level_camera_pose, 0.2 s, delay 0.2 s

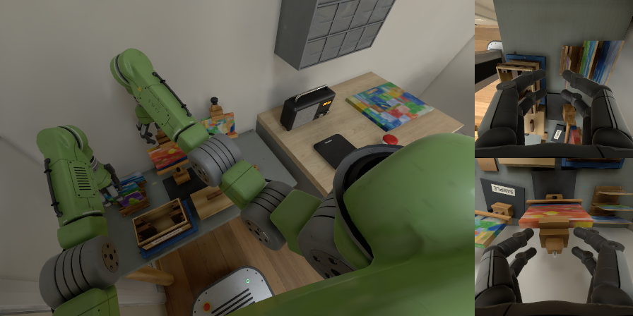R -268 508 479, -4 100 8, -86 1 -52, 62, tips 19 -39 146, 18 39 146, -18 39 146, -18 -39 146. L -419 614 290, 3 100 -9, -50 9 86, 26, tips 19 20 146, 18 -21 147, -18 -21 147, -18 21 146. Base. Camera 794, 0 81 59, 100 0 0
R433627370496600508414501448062t500500500i500500500m500500500r500500500 L395653322503600491450509586026t500500500i500500500m500500500r500500500 B500500500

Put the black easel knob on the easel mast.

R433625370496600508414501448063i500501500m500501500r500499500
